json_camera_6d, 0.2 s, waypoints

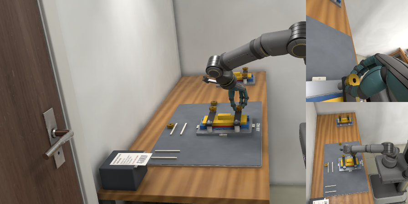R 334 17 1418, 14 94 32, 84 -28 46, 22, tips 13 21 105, 20 55 106, 6 56 105. Base. Camera 1338, -14 -94 -31
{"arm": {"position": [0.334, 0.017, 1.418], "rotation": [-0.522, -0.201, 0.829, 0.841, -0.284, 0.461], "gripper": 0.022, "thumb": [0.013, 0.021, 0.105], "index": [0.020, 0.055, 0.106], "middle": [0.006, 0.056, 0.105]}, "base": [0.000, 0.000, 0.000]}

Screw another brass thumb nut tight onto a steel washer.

{"arm": {"position": [0.334, 0.016, 1.417], "rotation": [-0.522, -0.197, 0.830, 0.841, -0.283, 0.462], "gripper": 0.007, "thumb": [0.013, 0.030, 0.102], "index": [0.019, 0.050, 0.105], "middle": [0.005, 0.052, 0.104]}, "base": [0.000, 0.000, 0.000]}
